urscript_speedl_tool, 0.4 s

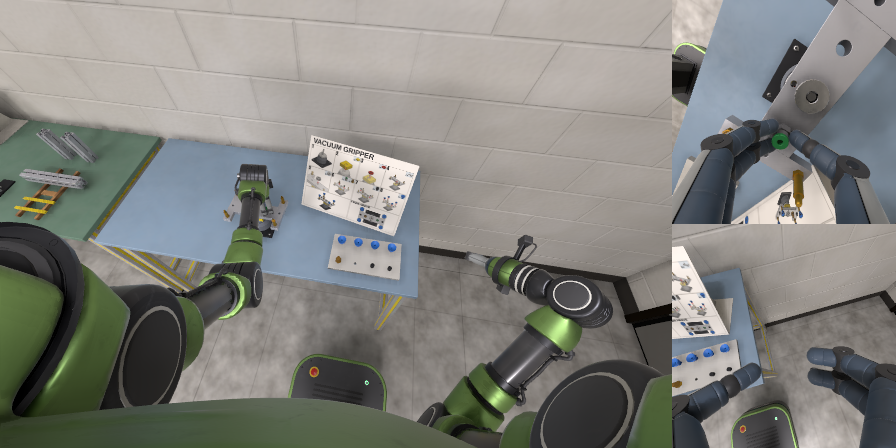R 397 637 277, 23 80 56, 93 -1 -37, 44, tips 0 -31 129, 12 30 131, -12 30 131. L -259 840 584, 2 100 -9, -28 9 95, 11, tips 0 14 145, 12 -14 146, -12 -14 146. Base. Camera 969, 0 85 52, 100 0 0

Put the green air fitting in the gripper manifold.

speedl(in_tool([0.000, 0.000, 0.000, 0.00, 0.00, 0.00]), a=5) # right
rq_move(167) # right
set_thumb([0.000, 0.000, 0.000]) # right
set_index([0.000, 0.000, 0.000]) # right
set_middle([0.000, 0.000, 0.000]) # right
speedl(in_tool([-0.001, 0.001, 0.000, 0.00, 0.00, 0.00]), a=5) # left
rq_move(214) # left
set_thumb([0.000, 0.034, 0.010]) # left
set_index([0.000, -0.031, 0.008]) # left
set_middle([0.000, -0.031, 0.008]) # left
set_base([0.000, 0.000, 0.000])
